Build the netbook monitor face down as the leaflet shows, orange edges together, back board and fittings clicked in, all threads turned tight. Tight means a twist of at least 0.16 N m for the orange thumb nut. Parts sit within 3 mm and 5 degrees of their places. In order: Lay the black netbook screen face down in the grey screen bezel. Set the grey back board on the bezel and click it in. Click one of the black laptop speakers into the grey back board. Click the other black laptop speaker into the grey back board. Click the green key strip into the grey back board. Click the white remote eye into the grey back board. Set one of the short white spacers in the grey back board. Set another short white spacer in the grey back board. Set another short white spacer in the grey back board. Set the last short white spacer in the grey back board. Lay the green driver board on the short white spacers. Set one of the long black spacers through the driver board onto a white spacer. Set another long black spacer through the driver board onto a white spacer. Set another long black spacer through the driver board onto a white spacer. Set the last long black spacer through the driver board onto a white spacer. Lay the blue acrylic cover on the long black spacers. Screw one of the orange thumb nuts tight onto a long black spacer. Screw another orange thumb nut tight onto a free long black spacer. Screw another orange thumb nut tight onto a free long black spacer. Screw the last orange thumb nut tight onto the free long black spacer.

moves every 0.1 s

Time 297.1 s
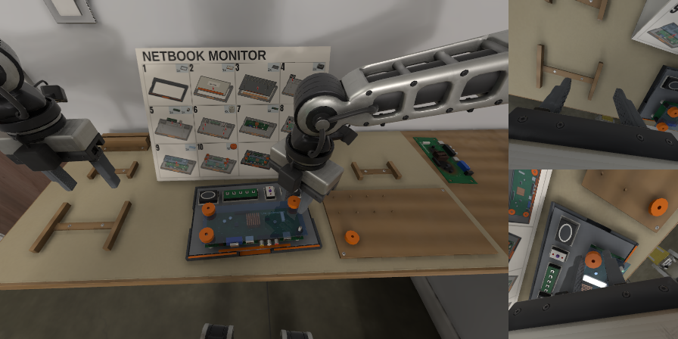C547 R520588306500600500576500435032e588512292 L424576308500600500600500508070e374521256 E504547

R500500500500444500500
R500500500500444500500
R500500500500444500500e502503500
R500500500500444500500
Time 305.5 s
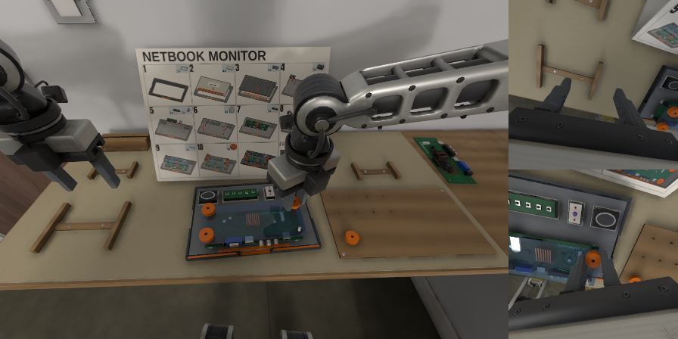C547 R520588306500600500592500539023e589516292 L424577308500600500600500508070e374521256 E504547

R500500500500555500500e499494499
R500500500500556500500
R500500500500556500500
R500500500500556500500
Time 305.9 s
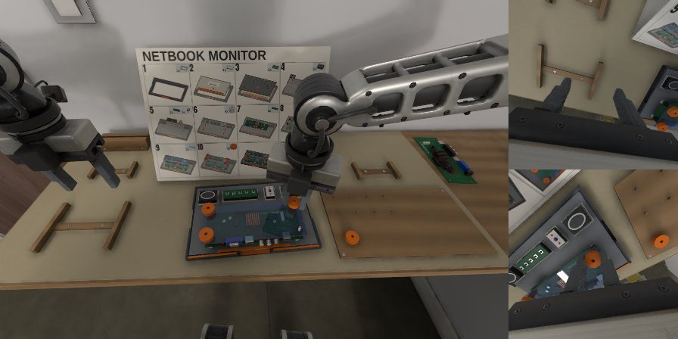C547 R520588306500600500591500458023e588514292 L424577308500600500600500508070e374521256 E504547

R500500500500556500500e498493499
R501500500500556500500
R501500500500556500500
R501500500500556500500
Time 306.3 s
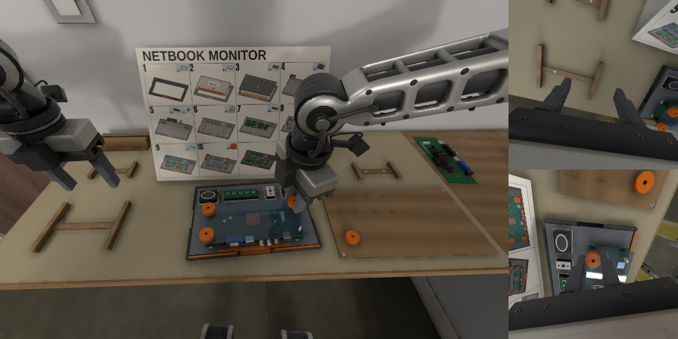C547 R520588306500600500530500404023e588511291 L424576308500600500600500508070e374521256 E504547

R500500500500556500500e497492499
R500500500500557500500
R500500500500557500500
R500500500500556500500e496492499
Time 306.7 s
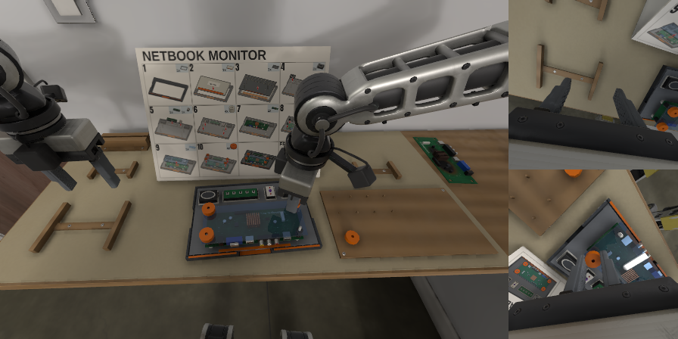C547 R520588306500600500449500414023e587508291 L424576308500600500600500508070e374521256 E504547

R500499500500556500500
R500499500500556500500
R500499500500556500500
R500499500500556500500e495490498
